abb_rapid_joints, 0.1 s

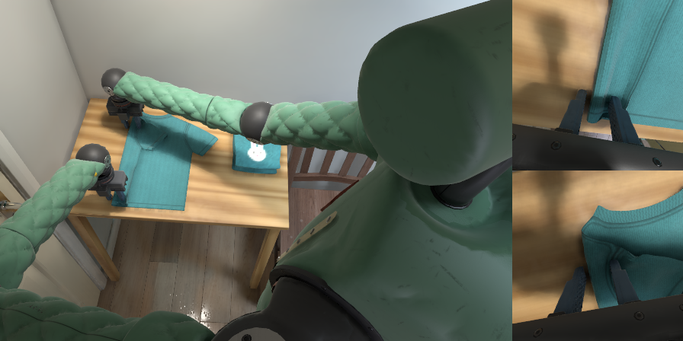R joints 43 8 -32 46 25 -87 69, 935 -182 15, -7 -6 -100, -78 -62 9, 34. L joints 61 25 -98 79 -109 66 7, 752 47 14, -7 -6 -100, -78 -62 9, 31. Torso joints 945. Base. Camera 124 298 1139, 27 -47 -84, -77 -63 11
T_ROB_R: MoveAbsJ [43.4,7.7,-32.1,46.0,24.7,-87.3,68.6], vmax, fine, tool0;
T_ROB_R: g_MoveTo 33.6;
T_ROB_L: MoveAbsJ [60.6,25.0,-97.5,79.2,-109.1,65.5,7.5], vmax, fine, tool0;
T_ROB_L: g_MoveTo 31.2;
Set_torso [944.7];
Set_base [0.0,0.0,0.0];

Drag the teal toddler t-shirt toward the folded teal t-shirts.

T_ROB_R: MoveAbsJ [42.9,8.0,-32.0,46.6,24.7,-87.5,68.6], vmax, fine, tool0;
T_ROB_R: g_MoveTo 23.6;
T_ROB_L: MoveAbsJ [60.5,25.0,-97.6,79.4,-109.2,65.5,7.8], vmax, fine, tool0;
T_ROB_L: g_MoveTo 23.6;
